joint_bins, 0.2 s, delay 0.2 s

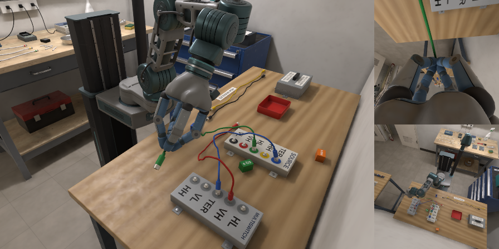R joints 9 3 18 79 73 57 -33, 539 -305 241, -5 -53 -85, 64 -66 38, 0, tips 0 -11 157, 11 0 157, 0 8 159, -8 0 159. Torso joints 582. Base. Camera 817 -604 583, -49 64 -58, 78 62 2

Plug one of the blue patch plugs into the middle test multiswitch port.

129 134 117 164 108 121 168 0 128 131 125 124 128 122 128 124 122 132 128 122 128 128 128 128
